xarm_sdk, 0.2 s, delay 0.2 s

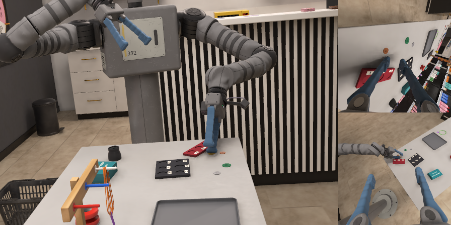R 421 -95 345, 49 47 -73, 70 -72 1, 124. L 657 58 30, 58 -40 -70, 58 -41 71, 29. Camera 1830 -379 476, -93 25 -26, 28 96 -8
right.set_servo_cartesian([421.1, -94.8, 345.2, 179.3, -43.1, 44.8])
right.set_gripper_position(850)
left.set_servo_cartesian([657.2, 57.7, 29.9, 134.8, -0.2, 55.1])
left.set_gripper_position(201)

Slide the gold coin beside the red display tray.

right.set_servo_cartesian([421.3, -94.6, 345.1, 179.2, -43.0, 44.8])
left.set_servo_cartesian([625.7, 102.4, 26.8, 135.1, -0.2, 55.0])
left.set_gripper_position(207)
